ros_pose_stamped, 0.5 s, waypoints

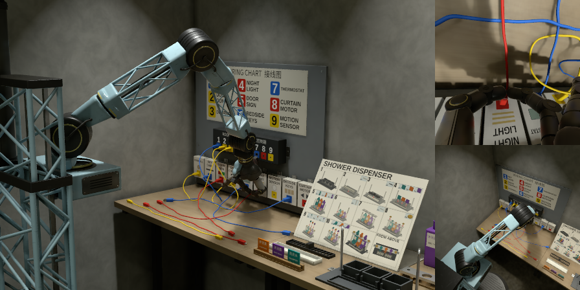R 820 -118 68, 42 19 -89, -7 98 17, 0, tips 0 -14 159, 30 125 157, 0 9 160, -30 125 157. Base. Camera -884 -1632 700, 69 70 -18, 71 -70 0
pose: {position: {x: 0.8201, y: -0.1177, z: 0.0678}, orientation: {x: -0.017, y: 0.972, z: 0.093, w: 0.217}}
gripper: {position: 0.0000}
thumb: {thumb_x: 0.0000, thumb_y: -0.0144, thumb_z: 0.1588}
index: {index_x: 0.0303, index_y: 0.1249, index_z: 0.1566}
middle: {middle_x: 0.0000, middle_y: 0.0087, middle_z: 0.1605}
ring: {ring_x: -0.0303, ring_y: 0.1249, ring_z: 0.1569}
base: {forward: 0.0000, left: 0.0000, turn_left: 0.000}

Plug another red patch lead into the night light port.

pose: {position: {x: 0.8201, y: -0.1176, z: 0.0679}, orientation: {x: -0.017, y: 0.972, z: 0.093, w: 0.217}}
thumb: {thumb_x: 0.0000, thumb_y: -0.0094, thumb_z: 0.1559}
index: {index_x: 0.0303, index_y: 0.1179, index_z: 0.1625}
middle: {middle_x: 0.0000, middle_y: 0.0017, middle_z: 0.1572}
ring: {ring_x: -0.0303, ring_y: 0.1208, ring_z: 0.1608}
